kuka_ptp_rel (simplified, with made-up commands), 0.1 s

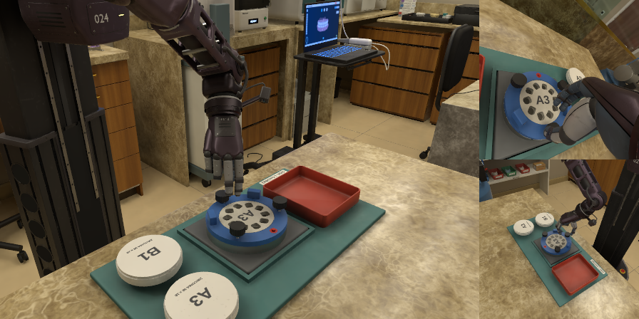R joints 95 23 -132 106 63 -82 156, 466 -152 91, 0 1 -100, 44 -90 -1, 34, tips 12 16 104, 20 63 105, 5 63 105, -8 34 55, -18 33 50. Torso joints 787. Base. Camera 699 -678 427, -34 82 -45, 92 39 0

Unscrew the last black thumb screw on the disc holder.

PTP_REL {A1 1.81, A2 -1.17, A3 -1.66, A4 0.01, A5 4.02, A6 0.84, A7 3.60}
GRIP(33.9)
SET_torso({t1 -5.8})
